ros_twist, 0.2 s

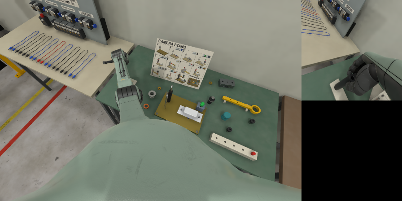R 842 161 141, 0 0 -100, 100 0 0, 19, tips 18 33 149, 31 71 151, 8 72 150, -13 50 71. Base. Camera 96 -4 942, 49 -3 -87, -6 -100 0

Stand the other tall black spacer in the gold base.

twist: {linear: {x: -0.001, y: 0.000, z: 0.058}, angular: {x: 0.00, y: 0.00, z: 0.00}}
gripper: {position: 0.004}
thumb: {thumb_x: 0.000, thumb_y: 0.000, thumb_z: 0.000}
index: {index_x: 0.000, index_y: 0.000, index_z: 0.000}
middle: {middle_x: 0.000, middle_y: 0.000, middle_z: 0.000}
ring: {ring_x: 0.000, ring_y: 0.004, ring_z: -0.012}
cmd_vel: {linear: {x: 0.000, y: 0.000}, angular: {z: 0.00}}
